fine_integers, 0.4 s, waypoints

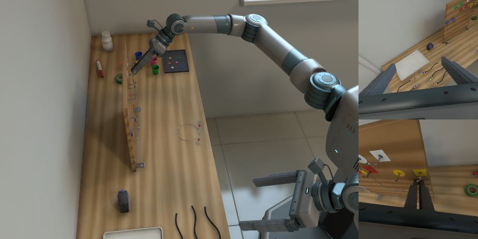R 554 -805 237, 75 -7 -66, -37 -86 -34, 6. L 626 29 448, 52 -61 -60, -80 -60 -8, 128. Base. Camera 1034 350 1289, -35 -58 -74, -86 52 0
55386,-80536,23707,-26227,7426,-12182,614,62552,2918,44765,22507,-11871,11820,12800,0,0,0

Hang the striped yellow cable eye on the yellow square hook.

55552,-80594,23717,-25670,7365,-12824,0,62577,2922,44743,22508,-11870,11829,12800,-4,2,-2
